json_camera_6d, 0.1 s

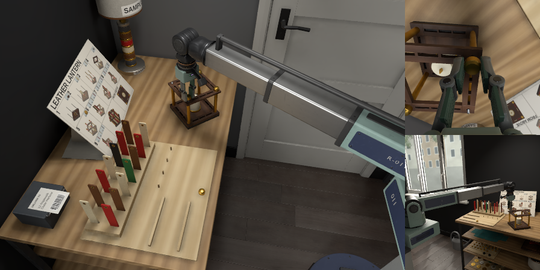R -55 -152 1150, -1 68 74, -78 45 -43, 22. Base. Camera 917, 1 -68 -74
{"arm": {"position": [-0.055, -0.152, 1.150], "rotation": [0.622, 0.579, -0.527, -0.783, 0.453, -0.426], "gripper": 0.022}, "base": [0.000, 0.000, 0.000]}

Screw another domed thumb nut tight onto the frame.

{"arm": {"position": [-0.055, -0.151, 1.151], "rotation": [0.621, 0.579, -0.528, -0.783, 0.453, -0.426], "gripper": 0.012}, "base": [0.000, 0.000, 0.000]}
